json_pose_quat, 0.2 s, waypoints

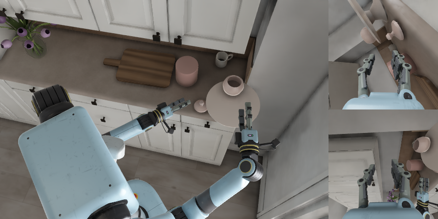R 605 -55 1276, 57 82 0, 0 0 -100, 45. L 521 212 993, 99 1 -14, -12 56 -82, 46. Camera 128 -356 2261, 20 41 -89, 85 -52 -5
{"right": {"position": [0.605, -0.055, 1.276], "rotation": [0.674, -0.675, 0.213, -0.212], "gripper": 0.045}, "left": {"position": [0.521, 0.212, 0.993], "rotation": [0.580, -0.356, 0.666, -0.305], "gripper": 0.046}}

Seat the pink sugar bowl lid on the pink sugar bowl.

{"right": {"position": [0.606, -0.055, 1.276]}, "left": {"position": [0.527, 0.218, 1.001], "rotation": [0.569, -0.328, 0.713, -0.247]}}
